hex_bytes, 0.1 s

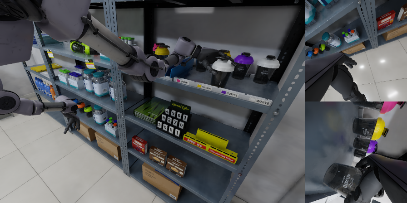R 336 199 653, 48 44 -76, 85 0 53, 79, tips 15 -2 124, 25 93 126, 5 93 125, -15 99 121, -37 91 108. L -537 671 731, -19 87 -46, -16 -49 -86, 96, tips 15 12 123, 26 -105 124, 5 -106 125, -16 -106 122, -40 -102 103. Base. Camera 1529, 2 50 87, 100 -3 0

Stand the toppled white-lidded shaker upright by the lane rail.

7EF8007F88008008005D38008378017F97E68018007F2800800800800800800800800800800800800800000800800800800800800800800800800800800800800800800800800
